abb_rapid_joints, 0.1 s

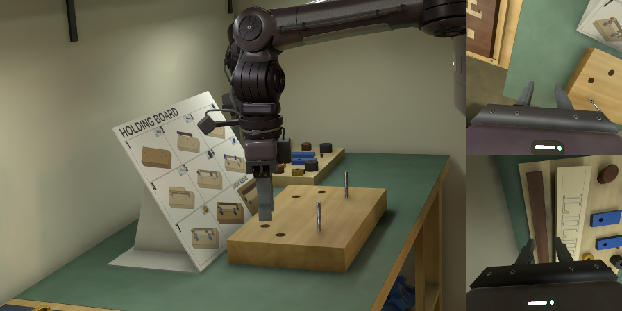R joints 102 31 -136 41 -69 36 28, 622 -429 88, 0 1 -100, -96 27 0, 42. L joints 119 58 -126 82 -81 16 111, 516 418 145, 0 0 -100, 0 -100 0, 42. Torso joints 749. Base. Camera 426 1621 514, 11 -97 -22, -99 -10 -6
T_ROB_R: MoveAbsJ [101.7,31.4,-136.0,40.8,-69.4,36.5,27.7], vmax, fine, tool0;
T_ROB_R: g_MoveTo 42.0;
T_ROB_L: MoveAbsJ [118.9,57.6,-125.8,81.9,-81.3,16.5,110.8], vmax, fine, tool0;
T_ROB_L: g_MoveTo 42.0;
Set_torso [748.9];
Set_base [0.0,0.0,0.0];

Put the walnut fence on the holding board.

T_ROB_R: MoveAbsJ [101.3,30.8,-136.3,39.6,-69.3,37.0,27.5], vmax, fine, tool0;
T_ROB_L: MoveAbsJ [119.1,57.6,-125.9,81.7,-81.5,16.4,110.6], vmax, fine, tool0;
